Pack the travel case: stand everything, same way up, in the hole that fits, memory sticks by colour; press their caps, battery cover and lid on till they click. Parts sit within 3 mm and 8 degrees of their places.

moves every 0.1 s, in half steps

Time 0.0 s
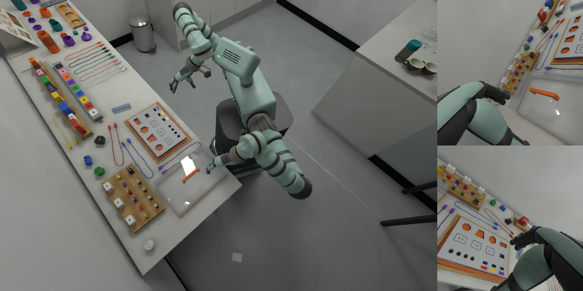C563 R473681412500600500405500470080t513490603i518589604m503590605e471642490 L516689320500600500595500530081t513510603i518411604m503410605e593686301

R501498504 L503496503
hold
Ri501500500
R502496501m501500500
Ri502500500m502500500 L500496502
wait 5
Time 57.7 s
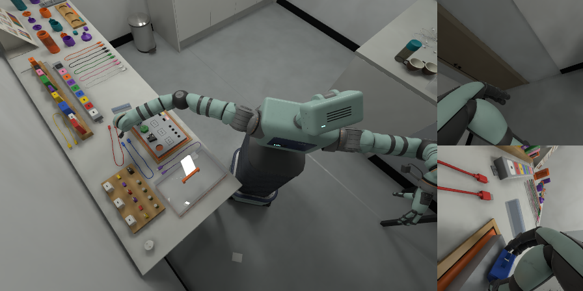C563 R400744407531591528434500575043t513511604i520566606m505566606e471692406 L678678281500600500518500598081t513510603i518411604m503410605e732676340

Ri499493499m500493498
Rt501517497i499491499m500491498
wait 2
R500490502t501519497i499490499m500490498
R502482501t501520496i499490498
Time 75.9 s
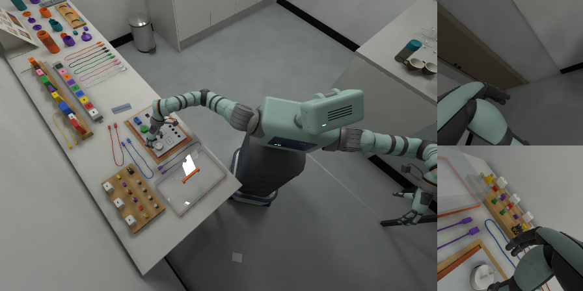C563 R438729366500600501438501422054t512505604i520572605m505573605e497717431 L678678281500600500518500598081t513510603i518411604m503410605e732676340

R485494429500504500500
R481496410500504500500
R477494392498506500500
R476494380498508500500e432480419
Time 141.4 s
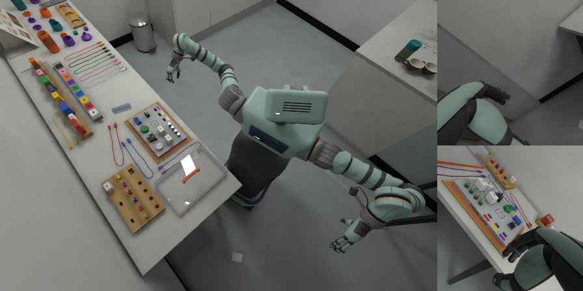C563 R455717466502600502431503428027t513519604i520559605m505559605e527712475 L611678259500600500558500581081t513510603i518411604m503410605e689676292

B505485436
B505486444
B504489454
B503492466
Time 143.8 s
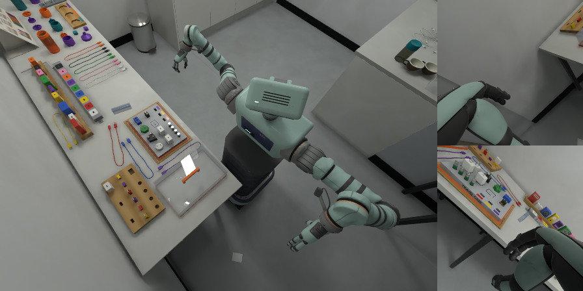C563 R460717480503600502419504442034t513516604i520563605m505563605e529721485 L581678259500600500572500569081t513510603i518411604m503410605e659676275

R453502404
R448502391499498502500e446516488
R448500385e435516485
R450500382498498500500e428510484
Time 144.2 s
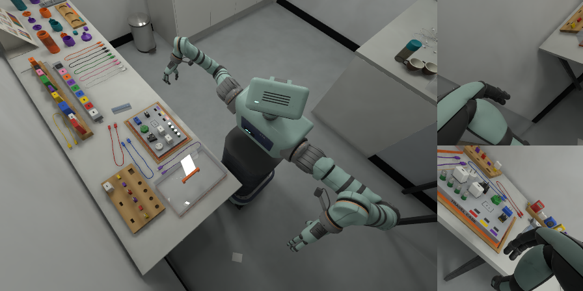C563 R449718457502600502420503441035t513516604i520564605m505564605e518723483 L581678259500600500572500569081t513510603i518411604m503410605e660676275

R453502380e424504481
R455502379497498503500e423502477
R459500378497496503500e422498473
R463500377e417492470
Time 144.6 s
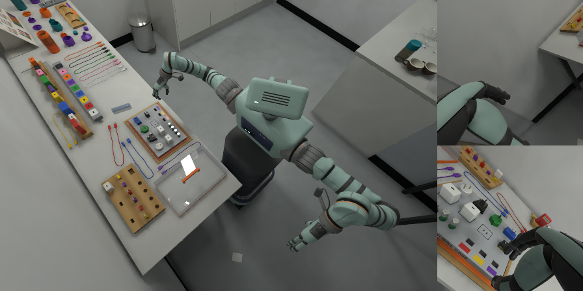C563 R439719430502600502421503439035t513516604i520564605m505564605e501722479 L581678259500600500572500569081t513510603i518411604m503410605e660676275

R467502378e416486464
R469502376499498502500e414480459
R473500375e415474452
R477502376497498503500e417474445
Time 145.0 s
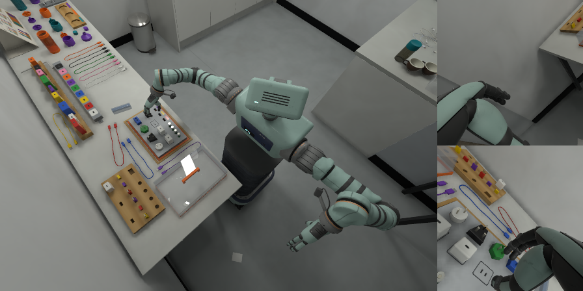C563 R432720403502600502421503438036t513516604i520564605m505564605e482717471 L581678259500600500572500569081t513510603i518411604m503410605e660676275

R478502374496498501500e420474441
R480502373496496501500e421470428
R487502374e427476418
R489504373e433484407
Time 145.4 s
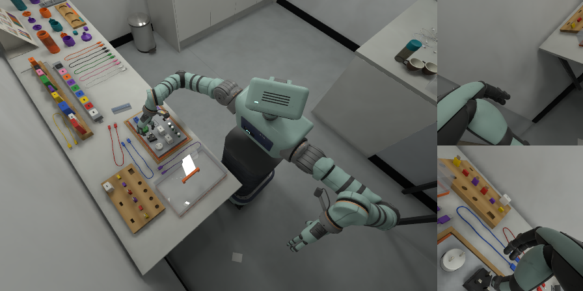C563 R428722375502600502422502437036t513516604i520564605m505564605e465710456 L581678259500600500572500569081t513510603i518411604m503410605e660676275

R493504372e440498393
R495504372497498503500e452512382
R498504371497496503500e464518375
R502502370e476518372
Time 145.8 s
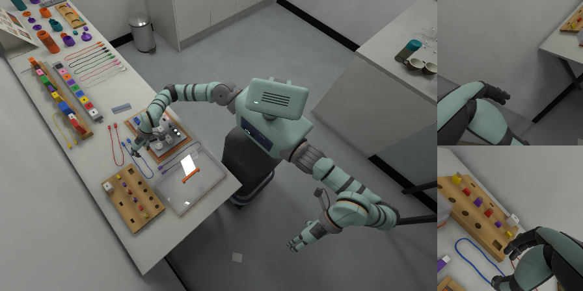C563 R426723347501600501423501436036t513516604i520564605m505564605e454711431 L581678259500600500572500569081t513510603i518411604m503410605e660676275

R507504371498498500500e488516371
R509506373498498500500e502520368
R513508372e513518370
R515510371499498502500e520506376
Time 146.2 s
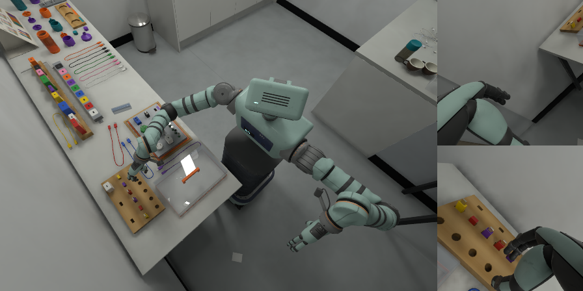C563 R427726318501600501424502435036t513516604i520564605m505564605e453714403 L581679259500600500572500569081t513510603i518411604m503410605e660676275

R517510373497496503500
R522512376
R525518379
R526522383499498502500
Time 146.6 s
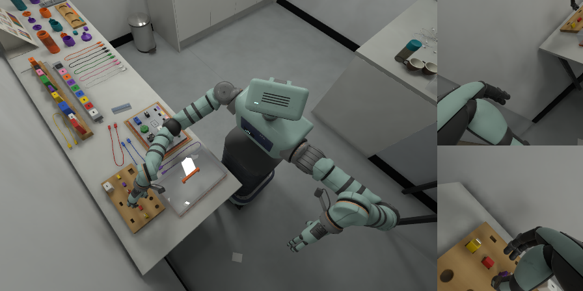C563 R432730291501600501425501434036t513516604i520564605m505564605e459710379 L582678259500600500572500569081t513510603i518411604m503410605e660676275

R522528409
R516528439
R508518471
hold
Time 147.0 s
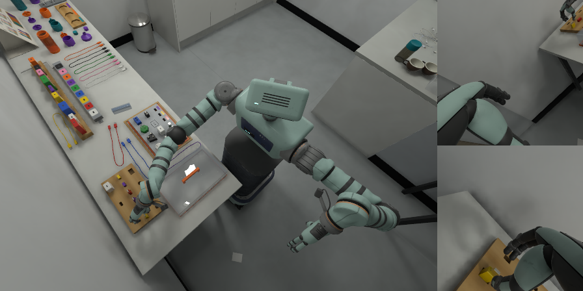C563 R434735279500600501425500434036t513516604i520564605m505564605e466707366 L582679258500600500572500569081t513510603i518411604m503410605e660676275

R500498502
hold
hold
hold
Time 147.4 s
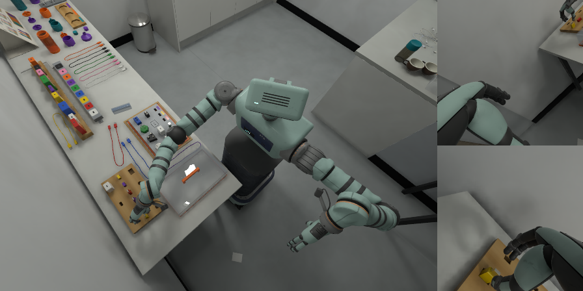C563 R434735279500600500425500434036t513516604i520564605m505564605e466707366 L582678258500600500572500569081t513510603i518411604m503410605e660676275

hold
hold
R499496506
hold
R501496504
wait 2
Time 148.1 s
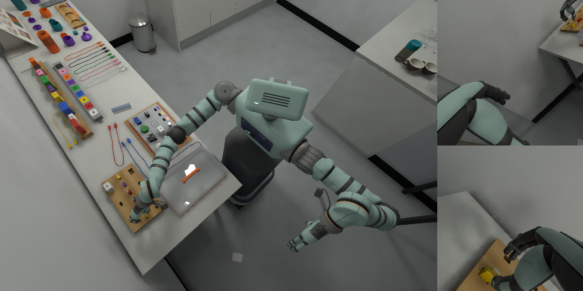C563 R434735279500600500425500434036t513516604i520564605m505564605e466707366 L582678258500600500572500569081t513510603i518411604m503410605e660676275

R501508506t500504500i500495500m500495500
R502520508500502498500
R502528508i500495500m500495500
R501532506t500504500i500495500m500495500
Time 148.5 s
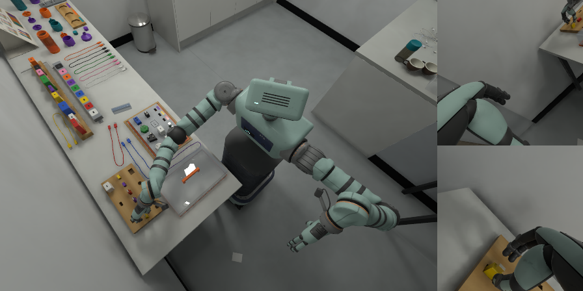C563 R434739280501600500425501434028t513519604i520559605m505559605e466709367 L582678259500600500572500569081t513510603i518411604m503410605e660676275

R501528504i500495500m500495500
R501518504i500495500m500495500
R501506504t500503500i500495500m500495500
Rt500503500i500495500m500495500
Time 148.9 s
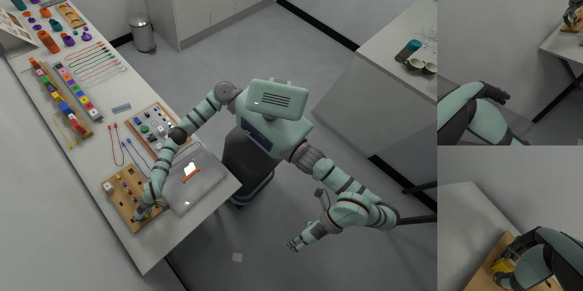C563 R434744280501600500425501434019t513522604i520553605m505553605e467712368 L582678258500600500572500569081t513510603i518411604m503410605e660676275

Rt500503500i500495500m500495500
Rt500503500i500494500m500495500
Rt500504500i500494500m500495500
Ri500494500m500495500
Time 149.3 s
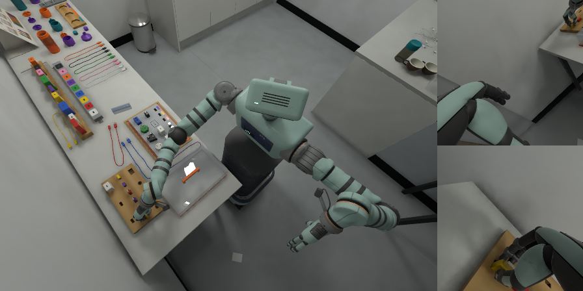C563 R434744280501600500425501434009t513525604i520547606m505548605e467712368 L582678258500600500572500569081t513510603i518411604m503410605e660676275

Rt500500501i500498500m500495500
Rt500503500i499497499m500498499
Rt501509498i499496498m500497498
Rt501514495i499494497m500496497
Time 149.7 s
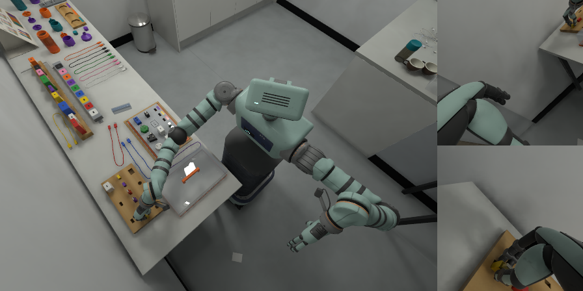C563 R434744280501600500425501434008t513525605i520545606m505546606e467712368 L582678258500600500572500569081t513510603i518411604m503410605e660676275

R500494502
R501474504t501514495i498492497m499493497
R502450510t501513496
R500436533
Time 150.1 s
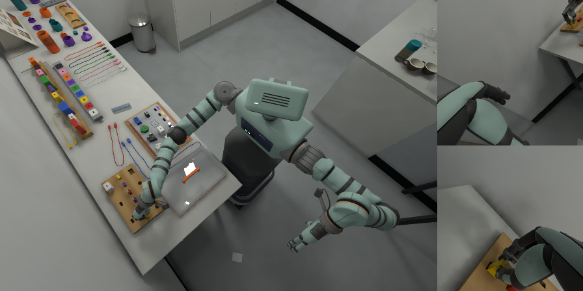C563 R434739280500600500425500434006t513527604i520545606m505546605e466710368 L581678258500600500572500569081t513510603i518411604m503410605e660676275

R500430560
R497440591e460508567
R494454614500500500500
R495466628
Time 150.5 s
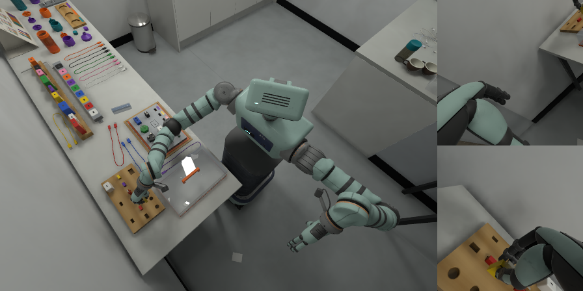C563 R434726298500600499425499434006t513527604i520545606m505545605e458712382 L582678259500600500572500569081t513510603i518411604m503410605e660676275

R496474632
R495482635
R494488633
R496492632
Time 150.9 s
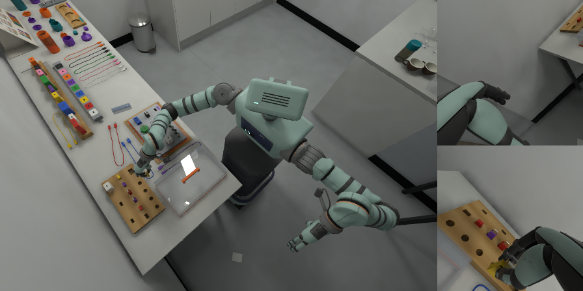C563 R433723327499600499425499434006t513527604i520545606m505545605e453715408 L582678259500600500572500569081t513510603i518411604m503410605e660677275

R497494634
R495496635e517498625
R495500635e531502622
R497502634502500500500e542504619
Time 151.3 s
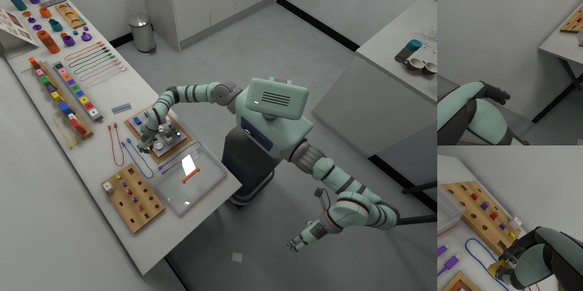C563 R432722356500600499425499434006t513527604i520545606m505545605e457715436 L581678259500600500572500569081t513510603i518411604m503410605e660676275

R496504632e553510613
R496506632e565520600
R496510632e573530583
R496512632e580536570
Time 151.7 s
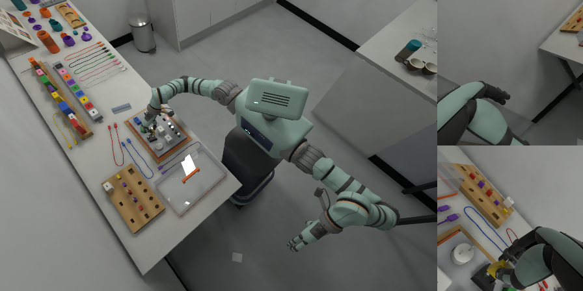C563 R431724384500600499425499434006t513527604i520545606m505545606e471720458 L581678259500600500572500569081t513510603i518411604m503410605e660676275

R494514633e581538557
R496520630e582540542
R496528624e577540529
R496536597
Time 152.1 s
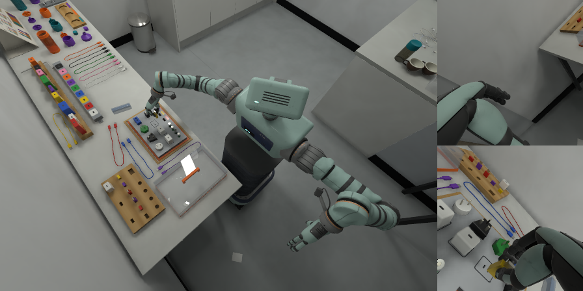C563 R431728412500600499425499434006t513527604i520545606m505545606e489730467 L581678259500600500572500569081t513510603i518411604m503410605e660676275

R499538564
R500524533
hold
hold
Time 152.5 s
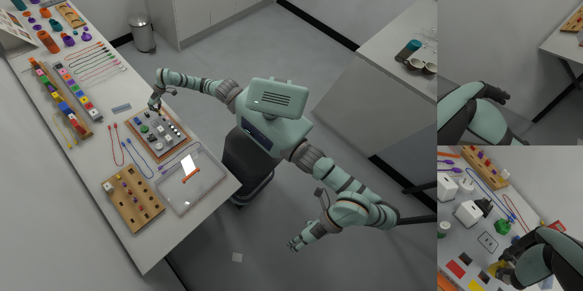C563 R430734420500600500425500434006t513527604i520545606m505545606e496734468 L581678259500600500572500569081t513510603i518411604m503410605e660676275

hold
hold
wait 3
R504506501503502497500
R507514503505504495500
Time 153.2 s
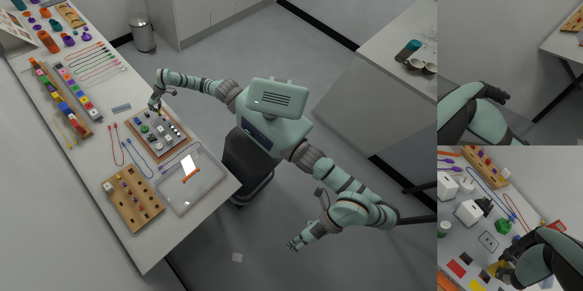C563 R430735420501600501425501434006t513527604i520545606m505545606e496734468 L581678259500600500572500569081t513510603i518411604m503410605e660676275

R505516503503504497500
R502516501
R500516502
R500516502
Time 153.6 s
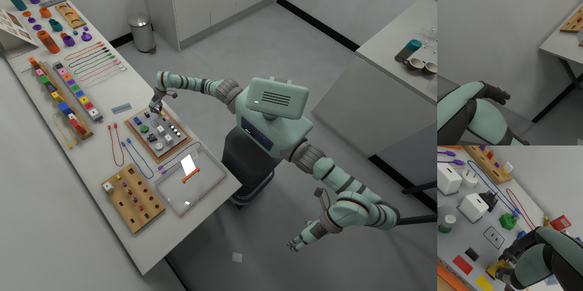C563 R431739421502600502423503436006t513527604i520545606m505545606e497736467 L581678259500600500572500569081t513510603i518411604m503410605e660676275

hold
hold
hold
R502500501t501517495i498491497m499491496e499506494
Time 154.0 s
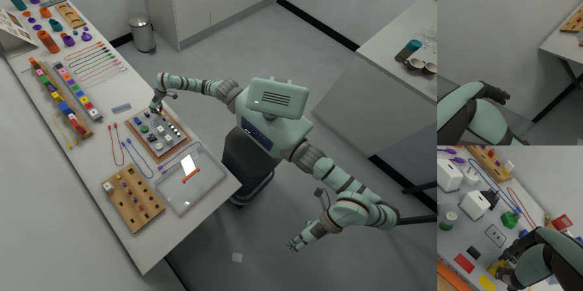C563 R431740421502600503423503436006t513527604i520545606m505545605e498736467 L581678259500600500572500569081t513510603i518411604m503410605e660676275

R502502501t503529487i496485493m499486491e498508492
R500506502t506539478i494479489m498480487e503508493
R500510502t506539477e504508493
R500514502i492482490e506510490
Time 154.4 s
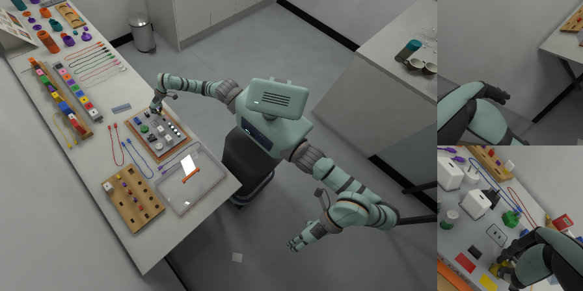C563 R431741421502600502423503436001t511530604i522541605m505546606e499738465 L581678259500600500572500569081t513510603i518411604m503410605e660676275

R500518502i493483491m498478485e507514488
R499520504
R497522507
R496524507
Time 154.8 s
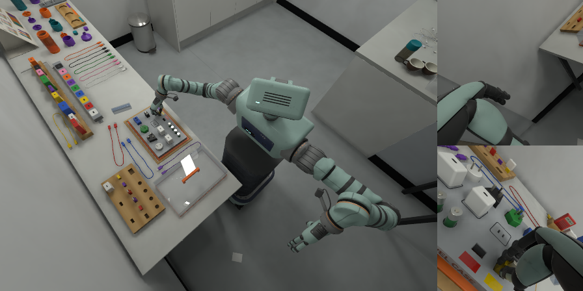C563 R431744420502600502424503436001t509531603i520541605m505547606e500740464 L582679258500600500572500569081t513510603i518411604m503410605e660676275

R494524508t511535479m498476484
Rt509535478i494483490m498478486
R492518508
hold
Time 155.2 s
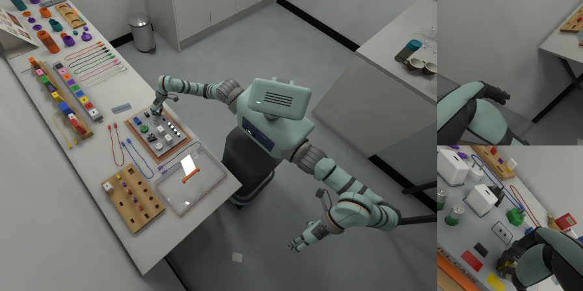C563 R431745420501600502424502435000t508530603i520540604m505547606e500741463 L582679258500600500572500569081t513510603i518411604m503410605e659676275

R494518508
hold
hold
R497510505
R499504504
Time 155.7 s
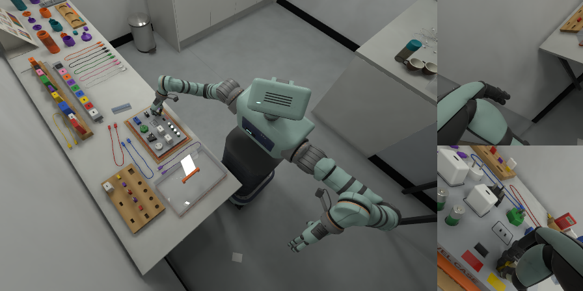C563 R431745420501600502423503436000t508531602i520539604m505547606e500741463 L582679258500600500572500569081t513510603i518411604m503410605e659676275

R499504502
hold
hold
R499500504t507528487i496489494m499483491
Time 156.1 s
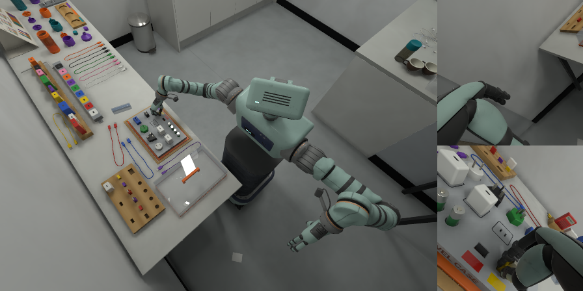C563 R431745420502600502423503436000t508531602i519538604m505547606e500741464 L582678259500600500572500569081t513510603i518411604m503410605e659676275

R499498504t503510497i499496498m500494497
R501496504t500499500i500501500m500500499
R501496506t500499500i500502500m500501500
R503496505t500498500i500502500m500501500
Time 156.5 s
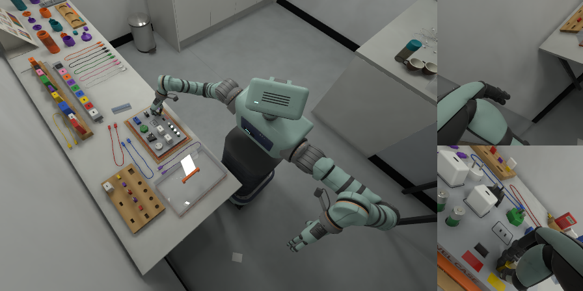C563 R431745421502600503423503436003t508529603i520540604m505550606e500740464 L581678259500600500572500569081t513510603i518411604m503410605e660676275

R503490503t500498500i500502500m500501500
R503472503t501494500i501507500m500504499e486484510
R501454498t503489501i500518500m500510498e473470517
R497444472t504486501i500525499m500515497e456460514
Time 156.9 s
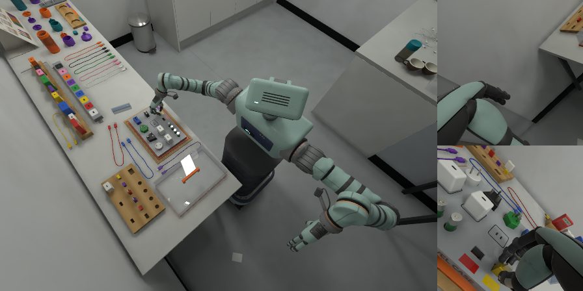C563 R431739421502600503423503436015t509524603i521548604m505555606e498736467 L581678259500600500572500569081t513510603i518411604m503410605e659676275

R495442442t503491501i499517500m500510499e441454504
R493454411t502495501i499507501m500504500e429458486
R490468389498498500500e420462467
R490476379e417466452
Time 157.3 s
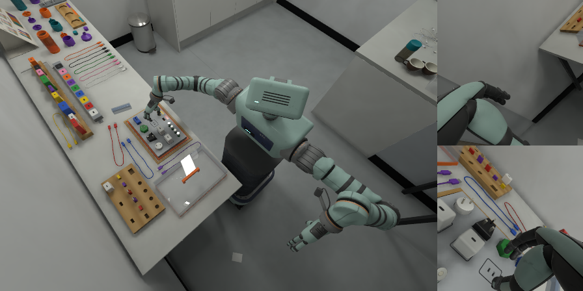C563 R429730402502600503424504435037t512515604i520565605m505564605e482727464 L581678259500600500572500569081t513510603i518411604m503410605e660676275

R490482377t501500500i500499500e420470439
R489488375e423476426
R491490375496498501500e430484414
R491492375e440492403
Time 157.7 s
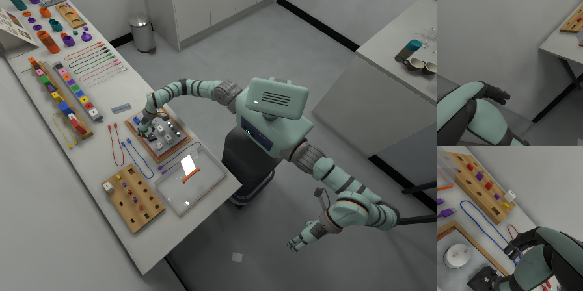C563 R427728375502600503424504435036t512515604i520564605m505564605e465720449 L581678259500600500572500569081t513510603i518411604m503410605e660676275

R491494375497498503500e450498393
R491496373e462506384
R491498373e473508377
R491500373497498503500e485506376
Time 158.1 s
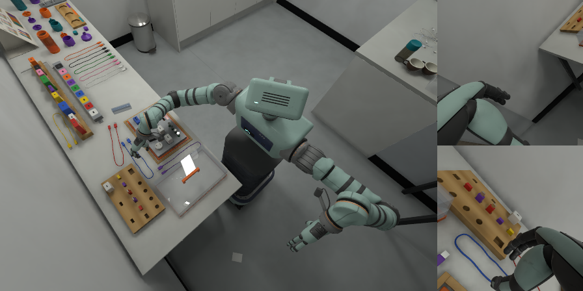C563 R424727348502600502424503435036t513515604i520564605m505564605e456719425 L581678259500600500572500569081t513510603i518411604m503410605e660676275

R491502373e494502378
R493504372e503496380
R493508372496498501500
R492512377497498503500
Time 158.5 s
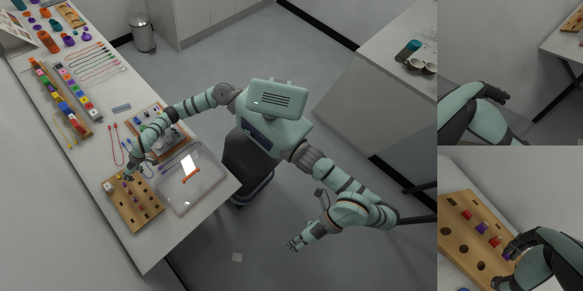C563 R421729320501600501425502434036t513515604i520564605m505564605e455718399 L581678259500600500572500569081t513510603i518411604m503410605e660676275

R493516383
R496522406497498503500
R497524437
R500516467
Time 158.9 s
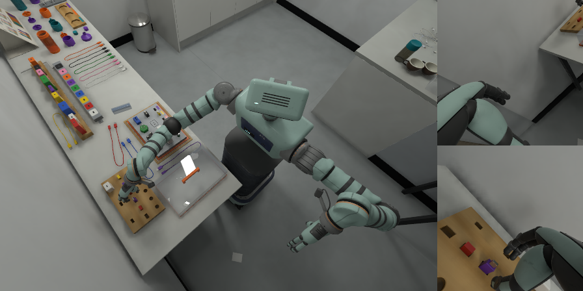C563 R419734299500600501425501434036t513515604i520564605m505564605e459713381 L582679258500600500572500569081t513510603i518411604m503410605e660676275

hold
hold
hold
R497510503t500503500i500498500m500498500
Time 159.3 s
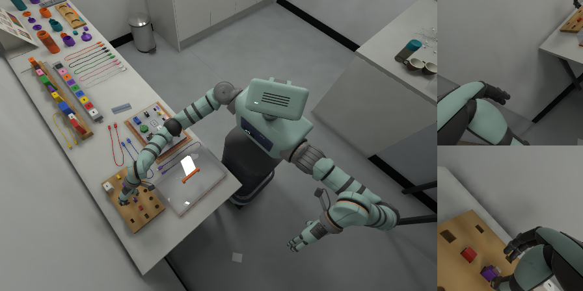C563 R419734298500600500425500434036t513515604i520564605m505564605e460713380 L582678259500600500572500569081t513510603i518411604m503410605e660676275

R495522503t500505500i500495500m500496500
R497530503m500496500
R499534504t500504500i500496500m500496500
R501528504t500504500i500496500m500496500
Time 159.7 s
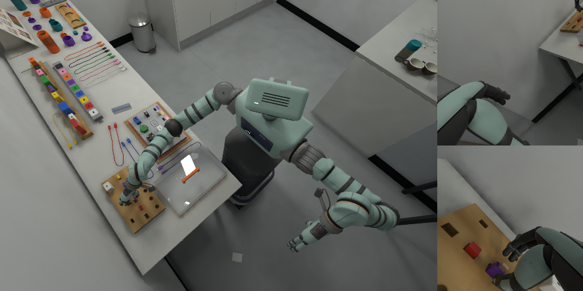C563 R418741298500600500425500434027t513519604i520559605m505560605e460716381 L582678258500600500572500569081t513510603i518411604m503410605e660676275

R500518502t500504500i500496500m500496500
R500508502t500504500i500496500m500496500
Rt500504500i500496500m500496500
Rt500504500i500496500m500496500
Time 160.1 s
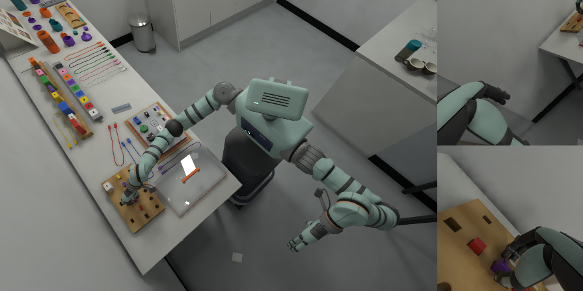C563 R418744298500600500425500434018t513524605i520554605m505555605e461717381 L582678258500600500572500569081t513510603i518411604m503410605e660676275

Rt500504500i500495500m500496500
Rt500504500i500495500m500496500
Rt500505500i500495500m500496500
Rt500505500i500495500m500496500
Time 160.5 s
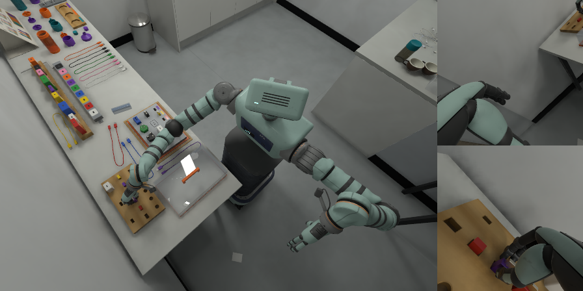C563 R418744298500600500425500434009t513528605i520549605m505550605e461717381 L582678259500600500572500569081t513510603i518411604m503410605e660676275

Rt500500499i500499500m500496500
Rt500504498i499498499m500499499
Rt501509497i499496498m500498498
Rt501514496i499494498m500497498
